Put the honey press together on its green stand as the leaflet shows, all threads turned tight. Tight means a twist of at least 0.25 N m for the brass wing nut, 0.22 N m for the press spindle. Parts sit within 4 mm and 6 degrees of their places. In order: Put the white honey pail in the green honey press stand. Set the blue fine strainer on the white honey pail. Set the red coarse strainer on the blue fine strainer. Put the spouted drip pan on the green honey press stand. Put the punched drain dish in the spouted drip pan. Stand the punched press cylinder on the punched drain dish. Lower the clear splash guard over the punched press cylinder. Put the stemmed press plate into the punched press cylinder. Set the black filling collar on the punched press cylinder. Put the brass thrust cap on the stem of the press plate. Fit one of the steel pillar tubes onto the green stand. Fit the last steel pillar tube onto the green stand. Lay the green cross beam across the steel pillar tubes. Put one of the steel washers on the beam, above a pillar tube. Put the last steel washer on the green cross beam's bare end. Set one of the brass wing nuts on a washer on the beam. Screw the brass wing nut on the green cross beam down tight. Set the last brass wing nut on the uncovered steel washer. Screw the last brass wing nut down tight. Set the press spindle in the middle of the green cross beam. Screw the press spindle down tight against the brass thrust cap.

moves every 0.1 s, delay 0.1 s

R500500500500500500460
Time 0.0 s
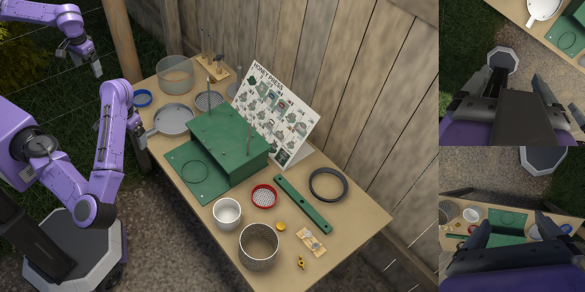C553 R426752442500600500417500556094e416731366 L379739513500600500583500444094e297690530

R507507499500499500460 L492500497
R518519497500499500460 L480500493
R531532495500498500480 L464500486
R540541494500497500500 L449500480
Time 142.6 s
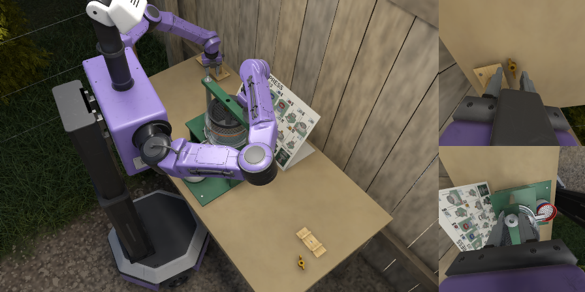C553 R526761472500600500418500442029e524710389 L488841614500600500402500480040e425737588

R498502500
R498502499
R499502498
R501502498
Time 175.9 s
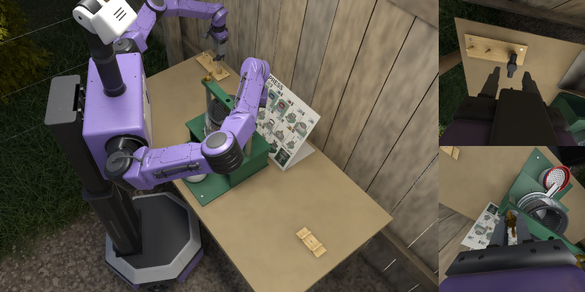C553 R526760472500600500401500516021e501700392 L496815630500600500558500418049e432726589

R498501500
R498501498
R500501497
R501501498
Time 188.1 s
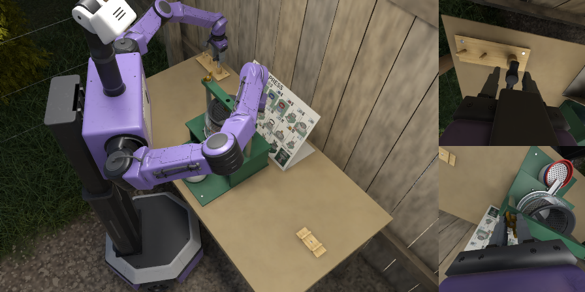C553 R526765472500600500410500543023e500698393 L496828630500600500558500418049e438731588

R501499500500544500500
hold
hold
hold
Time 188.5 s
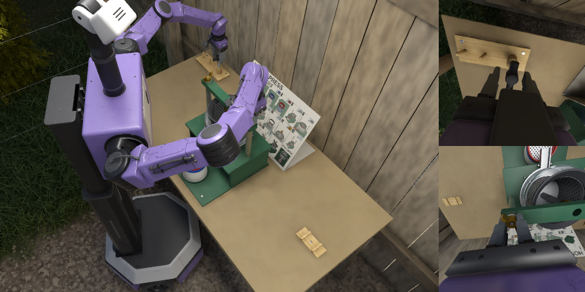C553 R526765472500600500437500578023e499695394 L496828630500600500558500418049e437731588

hold
R500499500500503500515 L500500500500500500460
L500500500500500500460
L500500499500500500467
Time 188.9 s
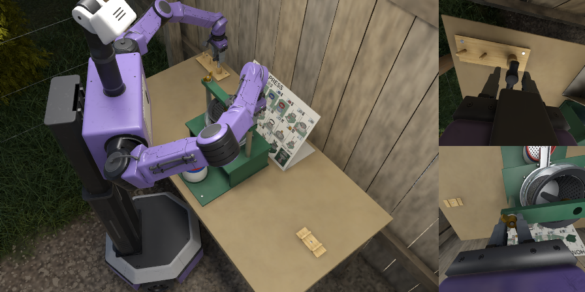C553 R526765472500600500439500579038e499694394 L496828630500600500558500418025e437731588

hold
R500498500 L500498499
R500485499 L500486500
R501471498 L500473500
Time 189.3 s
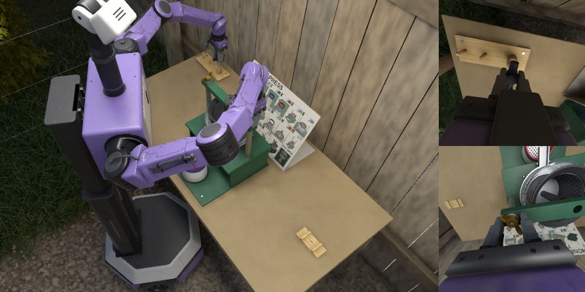C553 R526764472500600500440500580038e498694394 L496827630500600500558500418025e437730588

R505464489e493488490 L500463500
R511469477 L500460498
R522487463 L501465492500506500500
R531507453 L502472484500512500500
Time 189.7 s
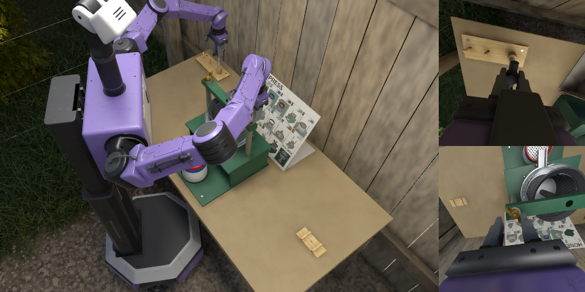C553 R528755469500600500440500580038e496690391 L496817630500600500558500418025e433726589

R537523449e504519467 L503477476500519500500
R538530450e506524470 L504477470500522500500
R534529458e505523477 L505476466500524500500
R527524468e504518485 L505475464500524500500
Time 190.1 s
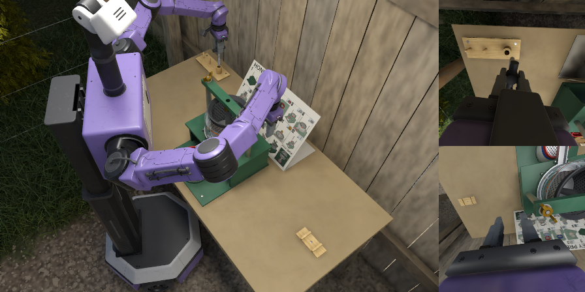C553 R539759453500600500440500580038e497695381 L497809624500600500542500409025e426724590

R516515481 L504476464500525500500
L504476464500525500500
L504476464500525500500
L504475463500524500500
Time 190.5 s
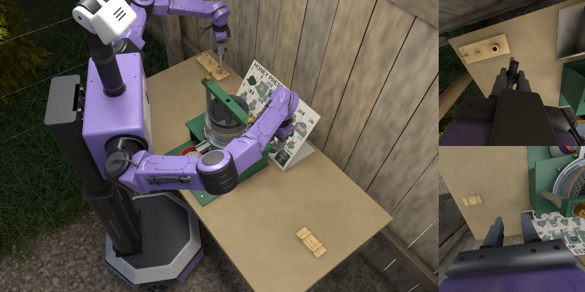C553 R546766445499600500440500580038e498700377 L499800611500600501514501401025e420724591

L504475463499524500500
R500500499 L505475462499524500500
L505475463500525501500
L505475463500525501500
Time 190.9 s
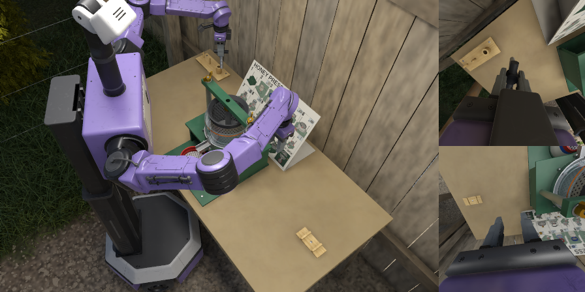C553 R546766445500600500440500580038e498700377 L500792599500600500485500401025e417724591

L504475463500525500500
L504476463500524500500
L504476463500524500500
L504476463500524500500
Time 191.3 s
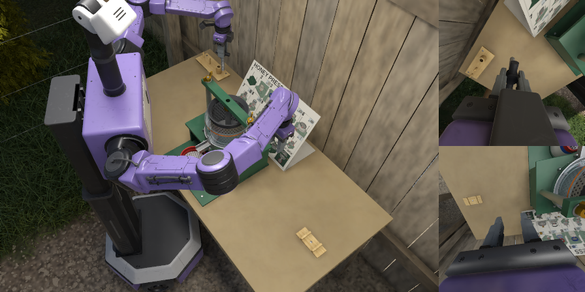C553 R546766445500600500440500580038e498700377 L502783585500600501454501411025e419722591

L504476463500525500500
L504476464500525500500
L503476464500525500500
L503476464499524500500
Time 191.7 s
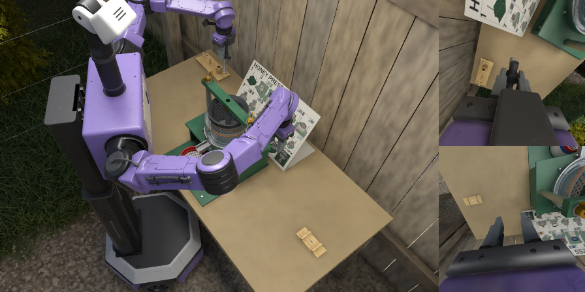C553 R546766445500600500440500580038e498700377 L503776574500600501432501426025e421719590

L503477465499524500500
L503478465500524501500e515487496
L503478465500525500500
L503478464500525500500
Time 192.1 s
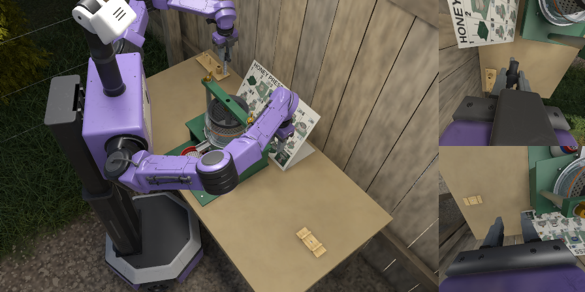C553 R546766445500600500440500580038e498700377 L504768562500600500414500449025e425714589

L502478464500525500500
L503477464500524500500
L503477464500524500500
L503477464500524500500
